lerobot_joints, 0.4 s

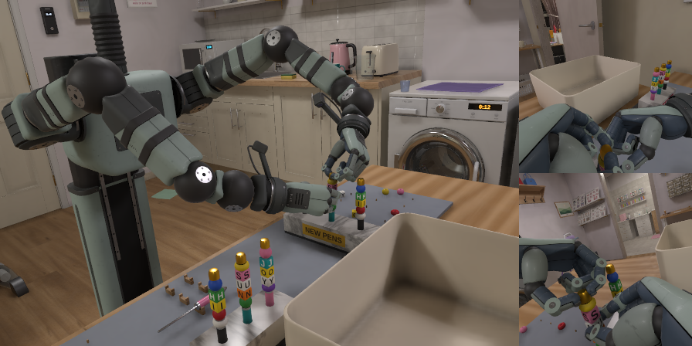R joints 111 -1 16 77 -41 14 28, 606 101 111, -10 92 -37, 99 11 1, 1, tips 14 31 104, 14 50 106, 6 38 53, -8 36 47. L joints 120 22 16 71 -37 -33 3, 606 100 143, -30 -65 -70, -91 41 1, 1, tips 13 -28 89, 16 -47 91, 5 -36 60, -8 -34 53. Torso joints 643. Base. Camera 1003 -509 410, -65 69 -32, 74 67 -8
{"right_j1.pos": 111.4, "right_j2.pos": -1.3, "right_j3.pos": 16.4, "right_j4.pos": 77.1, "right_j5.pos": -40.6, "right_j6.pos": 13.9, "right_j7.pos": 28.2, "right_grip.pos": 1, "right_thumb_x.pos": 13.6, "right_thumb_y.pos": 30.5, "right_thumb_z.pos": 104.1, "right_index_x.pos": 13.5, "right_index_y.pos": 49.9, "right_index_z.pos": 105.7, "right_middle_x.pos": 5.7, "right_middle_y.pos": 37.6, "right_middle_z.pos": 52.5, "right_ring_x.pos": -8.2, "right_ring_y.pos": 36.5, "right_ring_z.pos": 47.1, "left_j1.pos": 120.0, "left_j2.pos": 22.5, "left_j3.pos": 15.8, "left_j4.pos": 71.5, "left_j5.pos": -36.7, "left_j6.pos": -33.1, "left_j7.pos": 2.7, "left_grip.pos": 2, "left_thumb_x.pos": 13.5, "left_thumb_y.pos": -27.9, "left_thumb_z.pos": 89.4, "left_index_x.pos": 15.7, "left_index_y.pos": -47.4, "left_index_z.pos": 91.3, "left_middle_x.pos": 5.3, "left_middle_y.pos": -36.4, "left_middle_z.pos": 59.9, "left_ring_x.pos": -8.1, "left_ring_y.pos": -34.2, "left_ring_z.pos": 53.0, "t1.pos": 642.7, "forward.pos": 0.0, "left.pos": 0.0, "turn_left.pos": 0.0}

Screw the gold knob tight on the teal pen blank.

{"right_j1.pos": 111.3, "right_j2.pos": -1.3, "right_j3.pos": 16.4, "right_j4.pos": 76.8, "right_j5.pos": -40.4, "right_j6.pos": 13.6, "right_j7.pos": 28.5, "right_grip.pos": 0, "right_thumb_x.pos": 23.4, "right_thumb_y.pos": 68.9, "right_thumb_z.pos": 79.9, "right_index_x.pos": 22.5, "right_index_y.pos": 11.6, "right_index_z.pos": 78.9, "right_middle_x.pos": 5.6, "right_middle_y.pos": 37.1, "right_middle_z.pos": 53.2, "right_ring_x.pos": -8.2, "right_ring_y.pos": 36.1, "right_ring_z.pos": 47.0, "left_j1.pos": 134.9, "left_j2.pos": 18.8, "left_j3.pos": 11.9, "left_j4.pos": 99.0, "left_j5.pos": -17.0, "left_j6.pos": 3.2, "left_j7.pos": 15.2, "left_grip.pos": 0, "left_thumb_x.pos": 16.2, "left_thumb_y.pos": -37.9, "left_thumb_z.pos": 85.5, "left_index_x.pos": 17.0, "left_index_y.pos": -36.6, "left_index_z.pos": 85.6, "left_middle_x.pos": 5.3, "left_middle_y.pos": -36.4, "left_middle_z.pos": 55.6, "left_ring_x.pos": -8.1, "left_ring_y.pos": -34.2, "left_ring_z.pos": 50.1, "t1.pos": 642.5, "forward.pos": 0.0, "left.pos": 0.0, "turn_left.pos": 0.0}
